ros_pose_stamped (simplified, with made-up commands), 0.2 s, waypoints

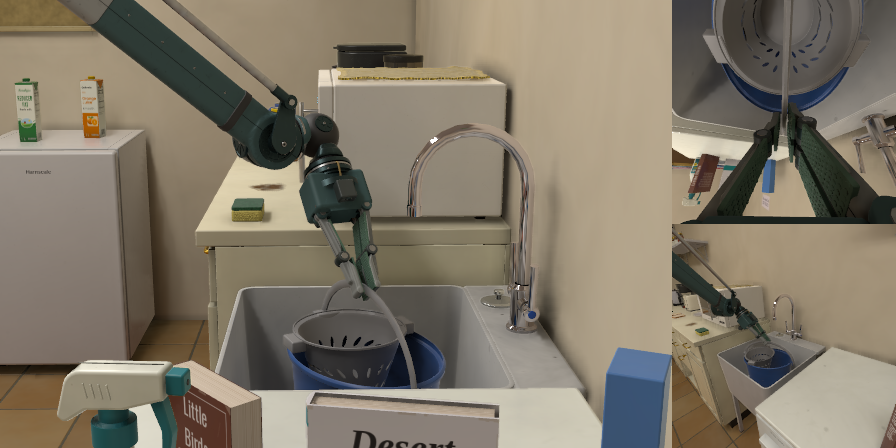R 1026 214 53, 21 -61 -77, 94 33 0, 12. Camera 837 -1283 518, 9 97 -23, 100 -10 0
pose: {position: {x: 1.0257, y: 0.2140, z: 0.0531}, orientation: {x: 0.544, y: 0.766, z: -0.199, w: 0.278}}
gripper: {position: 0.0120}

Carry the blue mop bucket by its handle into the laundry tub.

pose: {position: {x: 1.0204, y: 0.2252, z: 0.0840}, orientation: {x: 0.544, y: 0.766, z: -0.199, w: 0.278}}
gripper: {position: 0.0499}
